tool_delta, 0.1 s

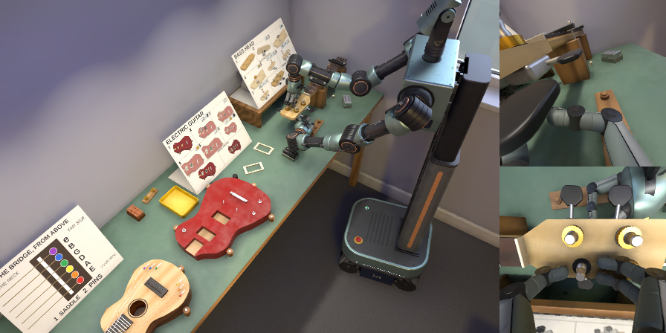R 149 1355 1645, 3 100 5, -55 6 -83, 35, tips 0 -27 129, 12 26 131, -12 25 130. L 229 1443 1609, 41 21 89, 81 37 -46, 55, tips 0 -28 107, 12 -99 132, -12 -100 131. Base. Camera 1497, -4 74 67, 100 6 0

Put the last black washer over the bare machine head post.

R501500496500500500501t500501500i500500500m500502500 L501500500500500502502t500500500i500494494m500500500 B500500500
